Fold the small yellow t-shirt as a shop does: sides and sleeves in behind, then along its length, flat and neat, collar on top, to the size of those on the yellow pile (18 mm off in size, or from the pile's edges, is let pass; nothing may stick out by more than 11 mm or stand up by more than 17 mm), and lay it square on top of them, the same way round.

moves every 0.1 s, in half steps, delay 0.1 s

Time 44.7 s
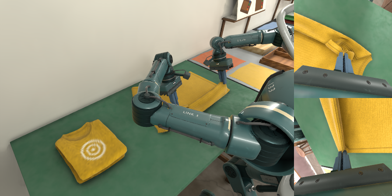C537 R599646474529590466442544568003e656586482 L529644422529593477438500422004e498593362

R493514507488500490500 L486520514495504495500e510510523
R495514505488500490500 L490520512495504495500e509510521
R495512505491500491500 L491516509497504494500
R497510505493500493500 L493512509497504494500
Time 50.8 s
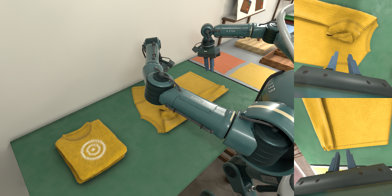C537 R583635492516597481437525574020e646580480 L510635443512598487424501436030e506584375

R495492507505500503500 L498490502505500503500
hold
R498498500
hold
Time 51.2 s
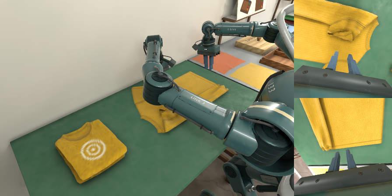C537 R583634493514598484437522574020e646579480 L510634443509599490423501436030e506583374

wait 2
L502500498500500502500
L504500497
L505500495505500503500
L511502490507500505500
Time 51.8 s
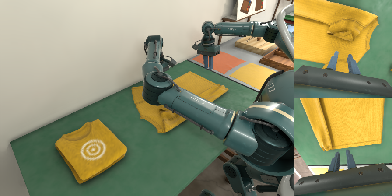C537 R583634493514598484437522574020e646579480 L511634443508599490423500436030e505583373

L514502486507498507500
L516504485509498509500
L520504483512500510500
L523506478512500510500
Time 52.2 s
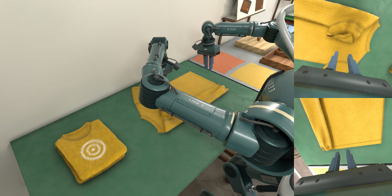C537 R583634493514598483437522574020e646579480 L514634440502600497424500435030e501582366

L524506474514500512500
L526508474516500512500
L530508471516500514500
L532508469514500514500
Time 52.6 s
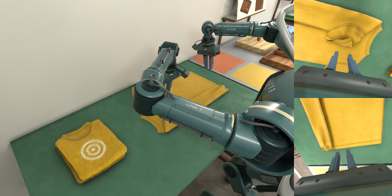C537 R583634493514598483437522574020e646579480 L519636435493599508424500435030e498582358

L533510467514500514500e491490471
L535512464516500514500
L535514464516500514500
L531516467516500512500
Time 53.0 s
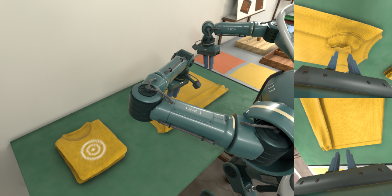C537 R583634493514598483437522574020e646579480 L527638427483597520424500435030e496581352

L524522474514500512500
L515528481512500512500
L507534493509500509500
L500536500507500507500
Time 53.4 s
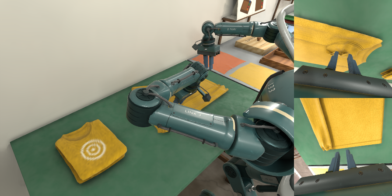C537 R583634493514598484437522574020e646579480 L531643422474592530424500435030e495584351

L495534505
L493530509
L493522507
L497514505
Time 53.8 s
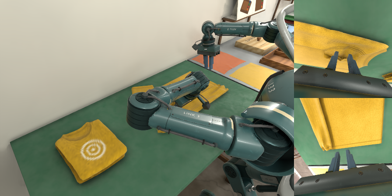C537 R583634493514598484437522574020e646579480 L530650424472591532424499435030e495587352

L497506505
L495502505
L493500509
L490500514e500492502
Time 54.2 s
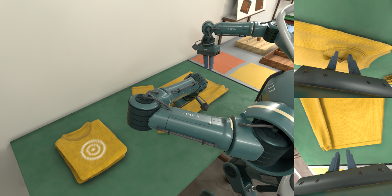C537 R583634493514598484437522574020e646579480 L529651424472591532424499435030e495588352

L487500518
L483500521
L481502523
L480502525500500498500
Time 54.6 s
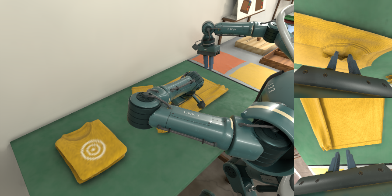C537 R583634493514598484437522574020e646580480 L526651429472591531424499435030e496587353

L478502528497500496500
L478502528495500495500
L480502525493500493500
L482500525493500493500
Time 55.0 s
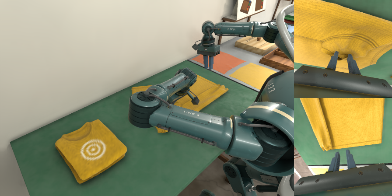C537 R583634493514598484437522574020e646580480 L521652434475592529424500435030e496588356

L482500525493500493500
L481500523493500493500
L483500521493500495500
L485500521493500495500
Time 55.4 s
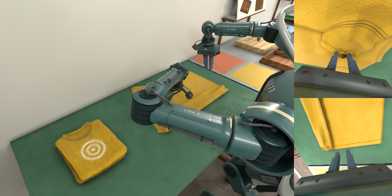C537 R583634493514598484437522574020e646580480 L517652439480595524424500435030e498589359

L487500518493500495500e506498515
L488498516493500495500e506496513
L490498514495500495500e506496513
L492500511495500495500
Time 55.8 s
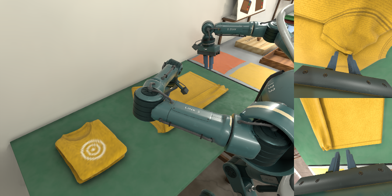C537 R583634493514598484437522574020e646579480 L515652443484597519424500435030e499588363

L491500509
L493500507498500498500
L497500505498500498500
L499498504
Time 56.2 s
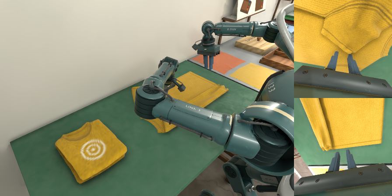C537 R583634493514598484437522574020e646579480 L513652445486598516424500435030e500589365

L497494505
L495488507498500498500
L491480509
L488474514497500496500
